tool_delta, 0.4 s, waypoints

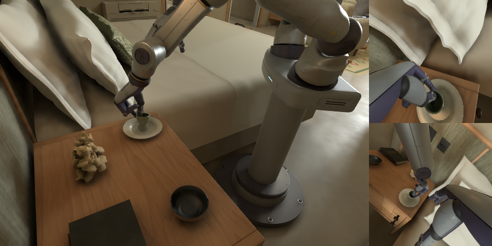R -49 253 790, 0 100 0, -80 0 -60, 106, tips 16 -12 136, 28 115 137, 6 116 138, -18 116 134. L -150 434 638, 24 97 5, 96 -23 -13, 0, tips 16 -45 136, 23 -58 137, 6 -34 82, -11 -28 71. Camera 487, 2 58 81, 100 -4 0

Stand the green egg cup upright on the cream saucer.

R500500500 L498500498498510501500t501490497i499510496m500501497r500500500
